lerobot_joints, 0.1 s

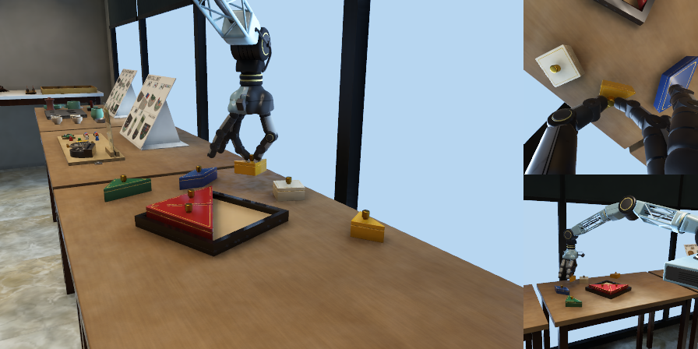R joints 2 72 26 51 -29 62 -94, 954 129 98, 1 0 -100, -42 91 -1, 8, tips 0 -17 175, 30 104 172, 0 15 177, -30 104 172. Torso joints 617. Camera 121 -668 346, 71 65 -26, 68 -74 0
{"j1.pos": 2.5, "j2.pos": 71.6, "j3.pos": 26.5, "j4.pos": 51.5, "j5.pos": -29.1, "j6.pos": 61.6, "j7.pos": -93.5, "grip.pos": 5, "thumb_x.pos": 0.0, "thumb_y.pos": -16.5, "thumb_z.pos": 175.1, "index_x.pos": 30.3, "index_y.pos": 103.6, "index_z.pos": 172.4, "middle_x.pos": 0.0, "middle_y.pos": 14.6, "middle_z.pos": 177.4, "ring_x.pos": -30.3, "ring_y.pos": 103.6, "ring_z.pos": 172.4, "t1.pos": 616.8}

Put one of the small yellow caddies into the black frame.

{"j1.pos": 5.8, "j2.pos": 65.7, "j3.pos": 26.5, "j4.pos": 62.6, "j5.pos": -28.9, "j6.pos": 57.5, "j7.pos": -83.3, "grip.pos": 0, "thumb_x.pos": 0.0, "thumb_y.pos": 1.7, "thumb_z.pos": 166.7, "index_x.pos": 30.3, "index_y.pos": 99.4, "index_z.pos": 174.7, "middle_x.pos": 0.0, "middle_y.pos": -13.3, "middle_z.pos": 163.6, "ring_x.pos": -30.3, "ring_y.pos": 99.4, "ring_z.pos": 174.7, "t1.pos": 616.4}
